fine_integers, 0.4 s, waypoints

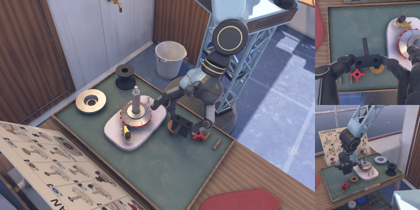R 539 434 137, 40 14 -91, 30 -96 -1, 53, tips 0 -39 176, 30 97 175, 0 37 178, -30 95 176. Camera 820 709 699, -33 -51 -79, -88 47 7
53896,43427,13666,-29604,-4440,-6577,5275,0,-3932,17569,3034,9744,17518,0,3673,17782,-3034,9500,17611

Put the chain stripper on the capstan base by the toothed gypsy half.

53197,33114,13647,-29736,-4316,-6490,3818,0,-1873,17009,3034,9467,17614,0,521,16805,-3034,9518,17605
